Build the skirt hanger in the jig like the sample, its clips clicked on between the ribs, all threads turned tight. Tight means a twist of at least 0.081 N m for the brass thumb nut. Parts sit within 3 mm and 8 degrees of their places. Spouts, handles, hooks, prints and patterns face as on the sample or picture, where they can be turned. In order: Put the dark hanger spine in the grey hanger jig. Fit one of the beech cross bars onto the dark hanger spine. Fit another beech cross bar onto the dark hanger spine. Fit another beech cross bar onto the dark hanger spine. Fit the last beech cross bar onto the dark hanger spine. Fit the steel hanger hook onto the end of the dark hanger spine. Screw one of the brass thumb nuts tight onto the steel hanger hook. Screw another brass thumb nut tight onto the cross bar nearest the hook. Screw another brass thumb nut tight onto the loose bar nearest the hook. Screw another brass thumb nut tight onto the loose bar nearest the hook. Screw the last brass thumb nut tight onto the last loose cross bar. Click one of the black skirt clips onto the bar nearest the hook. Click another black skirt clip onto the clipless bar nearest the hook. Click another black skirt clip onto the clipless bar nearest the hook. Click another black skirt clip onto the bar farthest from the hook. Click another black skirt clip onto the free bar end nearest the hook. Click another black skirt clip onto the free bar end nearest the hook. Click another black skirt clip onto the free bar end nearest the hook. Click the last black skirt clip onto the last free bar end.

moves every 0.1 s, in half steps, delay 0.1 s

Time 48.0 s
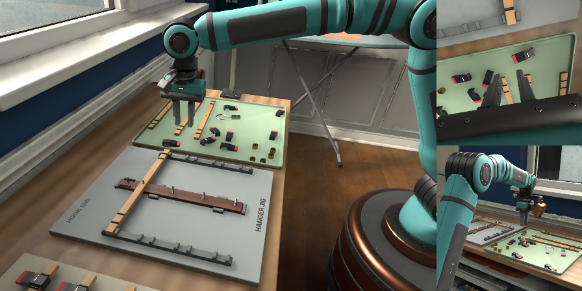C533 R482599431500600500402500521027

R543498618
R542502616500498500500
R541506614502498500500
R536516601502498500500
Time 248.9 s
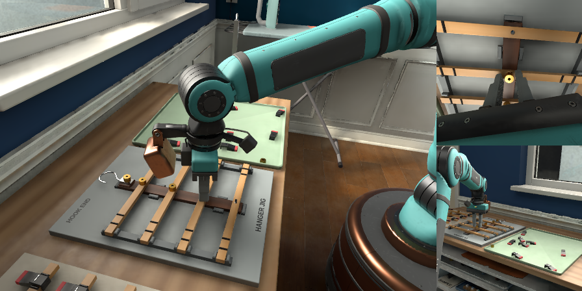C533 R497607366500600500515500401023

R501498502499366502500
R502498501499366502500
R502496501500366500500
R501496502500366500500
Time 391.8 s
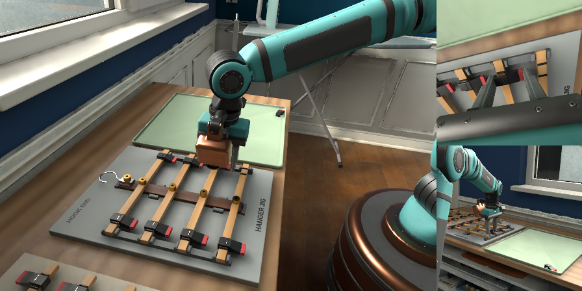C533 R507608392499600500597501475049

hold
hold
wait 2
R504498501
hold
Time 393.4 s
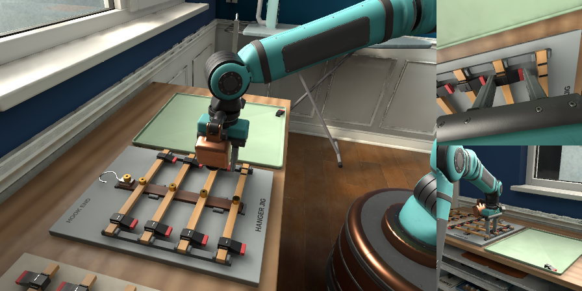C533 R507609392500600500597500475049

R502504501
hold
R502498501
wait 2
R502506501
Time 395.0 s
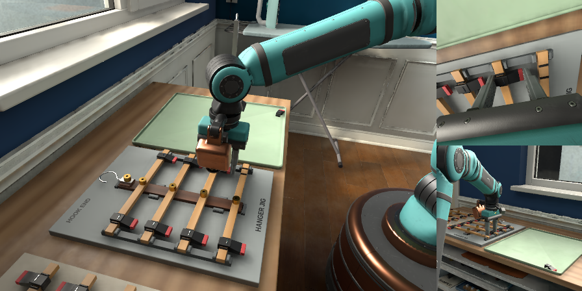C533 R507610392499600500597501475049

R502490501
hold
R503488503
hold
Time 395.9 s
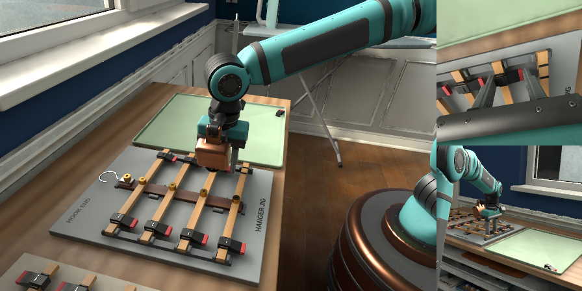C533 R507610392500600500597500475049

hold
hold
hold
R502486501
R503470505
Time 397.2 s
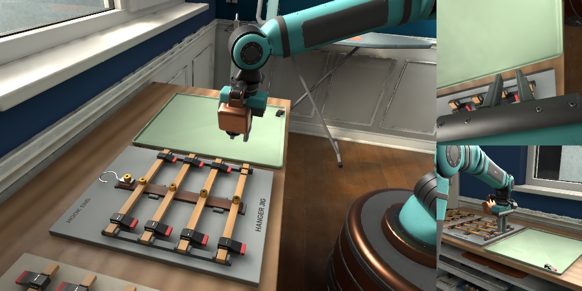C533 R520599414499600500595500469025

R567498608502510499500
R569496608502510499500
R568496607502510499500
R567498609500510500500
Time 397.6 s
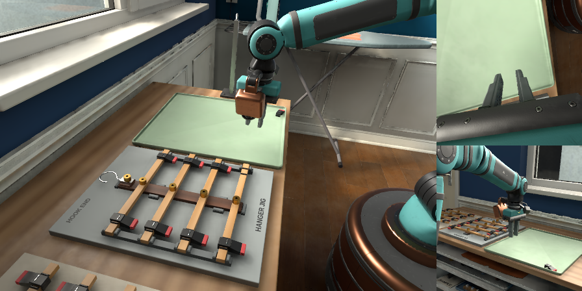C533 R532599434500600500593500464025

R567498609500510500500
R567498609502510499500
R569498608502510499500
R568498607502510499500
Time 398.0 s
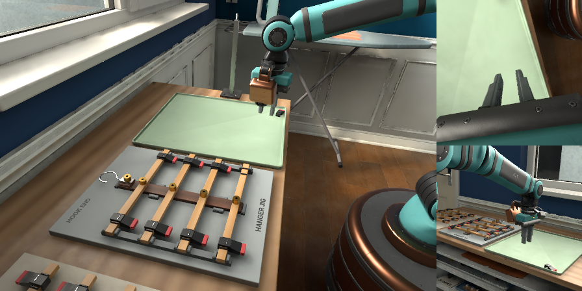C533 R546599456500600499590500457025

R567500605502508499500
R563502601502506499500
R553508587502506499500
R543516570
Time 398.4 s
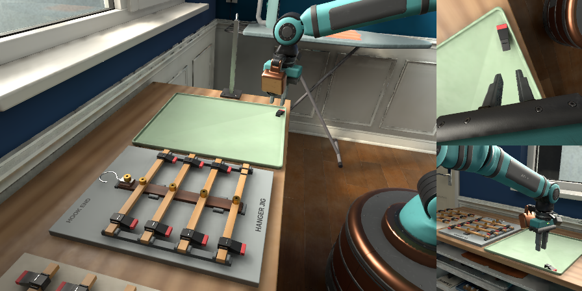C533 R556600472500600499589500454025

R529520546
R516520525502502499500
R507512510
hold
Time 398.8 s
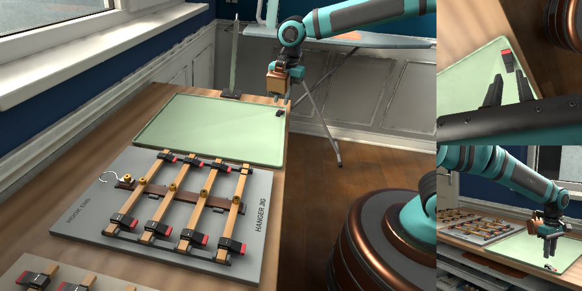C533 R560603480500600500588500452025

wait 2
R501498497
hold
R502500495
hold
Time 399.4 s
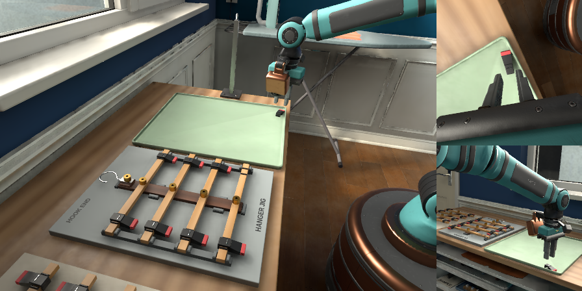C533 R560604480500600500588500452025

hold
hold
R502508499
R502520499
R502534499
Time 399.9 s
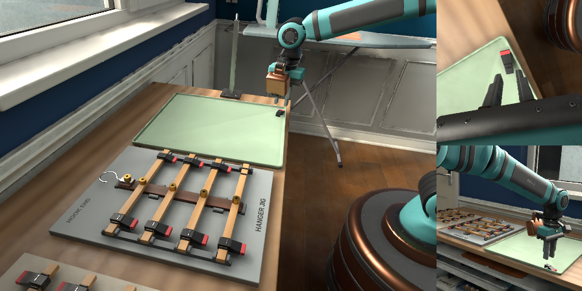C533 R561605480500600500588500452025

R502538499
R502532499
R502522499
hold
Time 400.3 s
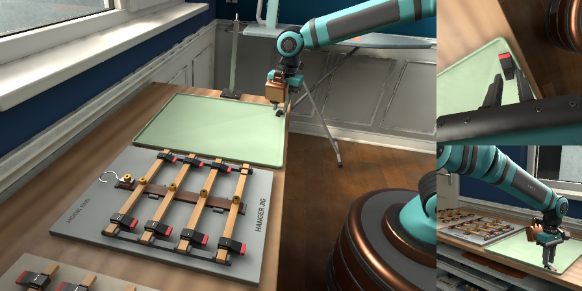C533 R561611480500600500588500452025

hold
hold
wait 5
R502496499500500500475
hold
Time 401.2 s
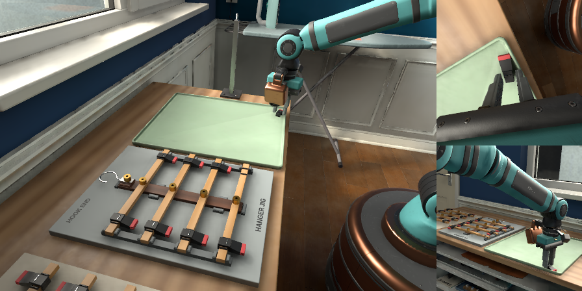C533 R561613480500600500588500452025

hold
hold
R500492500
R500480500
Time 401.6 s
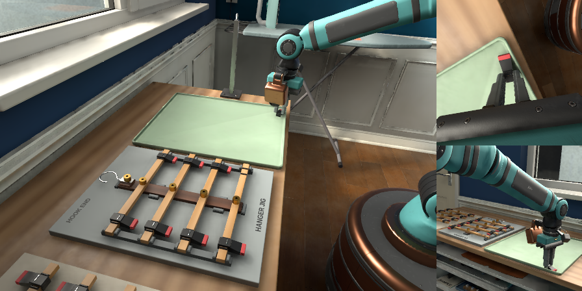C533 R561612480500600500588500452016

R498458492501504502500
R494434476501510502500
R483430452500520500500
R469442423500530500500
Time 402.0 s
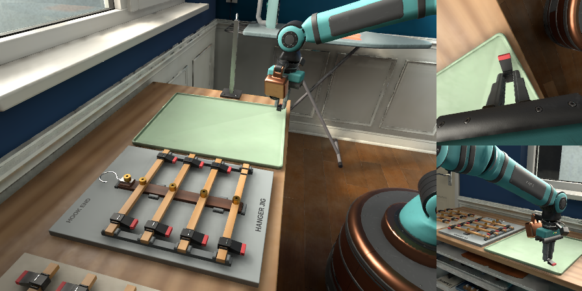C533 R560604478500600500586500448016

R459464401500536500500
R455480390498540501500
R455490392498542501500
R457496396499542501500
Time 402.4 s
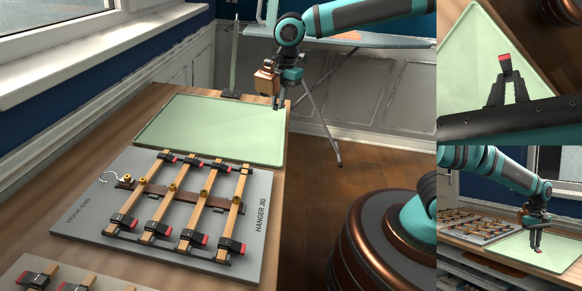C533 R552598461500600501572500431016

R460498400499542501500
R461498404499542502500
R462498407498542499500
R461498409498542499500
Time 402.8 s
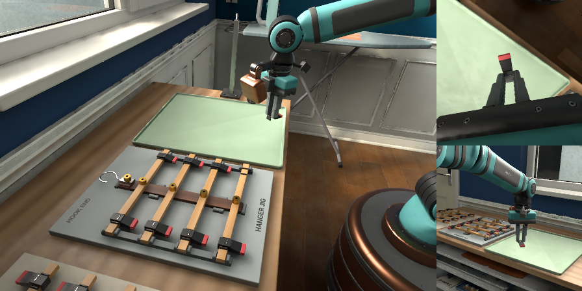C533 R544598441500600500548500412016

R462498408500542500500
R462498407499542502500
R462498406499542502500
R461498406497542501500
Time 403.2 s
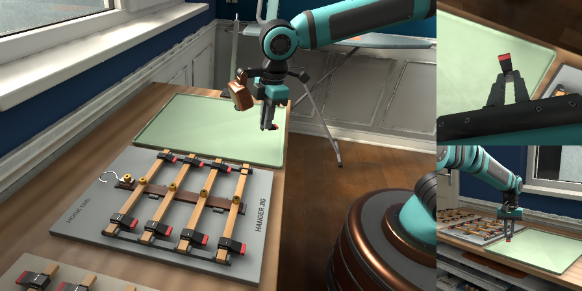C533 R537598426500600501527500404016

R460496404500544502500
R459498399500544500500
R457500395500542500500
R456500392498540500500
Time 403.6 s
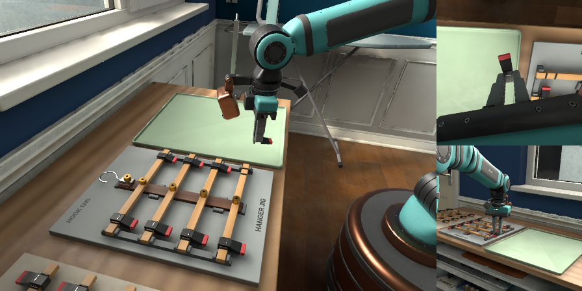C533 R530598409500600501500501400016

R459506401498534500500
R466514415498528500500
R475520439498520500500
R485522464498512500500
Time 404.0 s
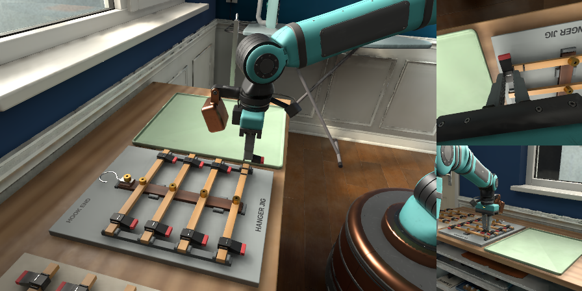C533 R522600392500600500480500402016

R495516485500506502500
R499508496
hold
hold
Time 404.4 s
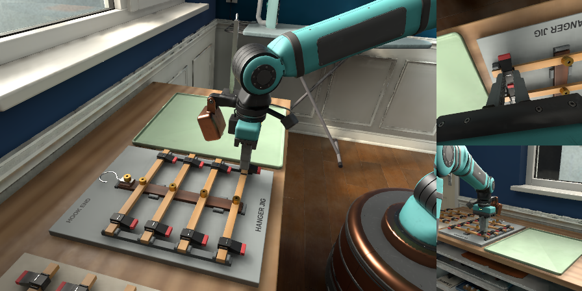C533 R521603388500600500476500403016

hold
hold
R503496503
R503496505
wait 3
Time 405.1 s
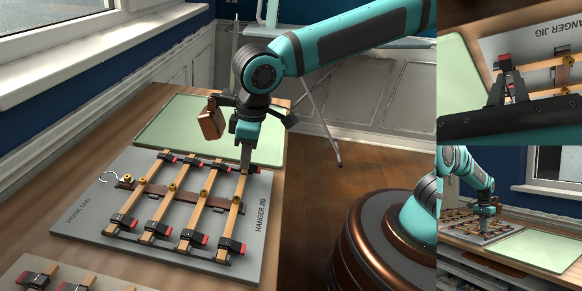C533 R521603389500600500476500403016

R502498501
R502502501500502500500
R504506501
R504508501
R502508501
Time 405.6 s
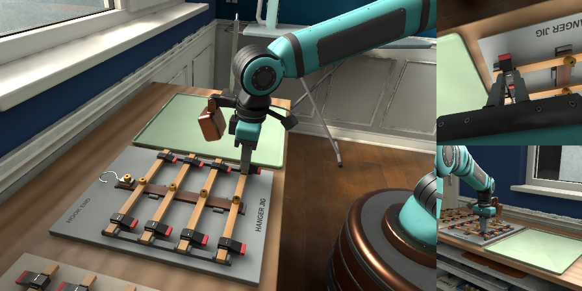C533 R521604389500600501475500403016

hold
hold
R499500502
hold
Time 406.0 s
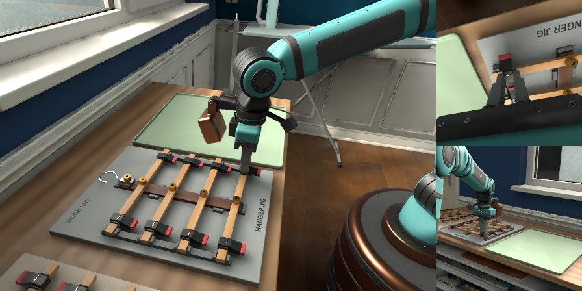C533 R521605389500600500475500403016

R497500503
hold
R502500501
R504502501
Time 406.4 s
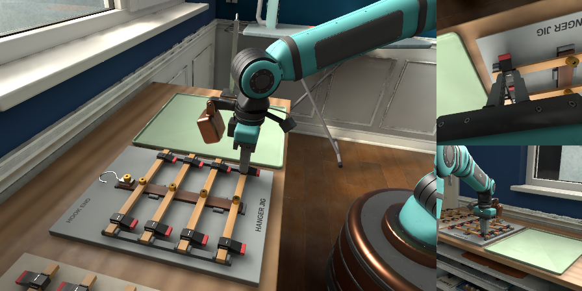C533 R521605389500600500475501403016

R504506501
R502508499
hold
hold
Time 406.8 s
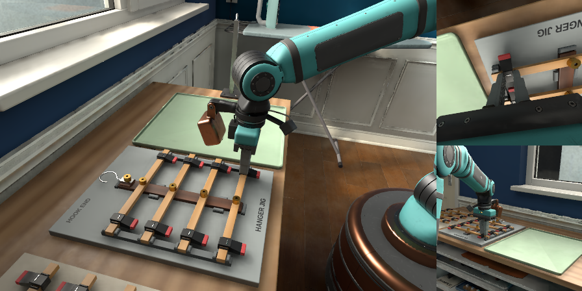C533 R521607389500600501475500403016

hold
R502500501498500501510
R502500501498500501507
R502498501
hold
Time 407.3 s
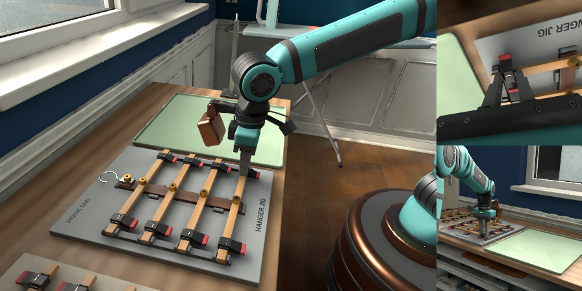C533 R521607389500600500475500403023

R502494501
R502488501
R502480501
hold
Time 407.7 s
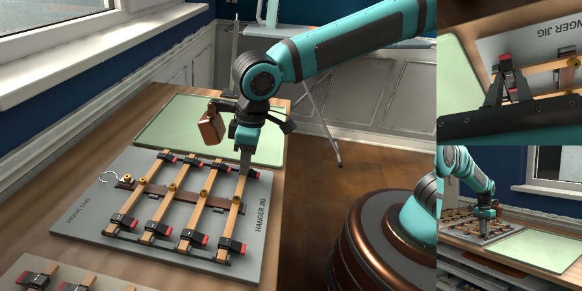C533 R521606389500600500475500403023

R502490501
hold
R502498501500500500477
hold
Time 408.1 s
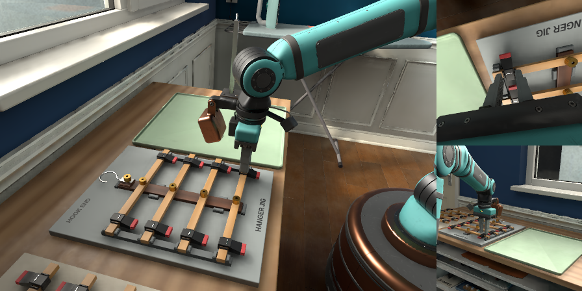C533 R521605389500600500475500403014

hold
hold
hold
R502504501
R502510501
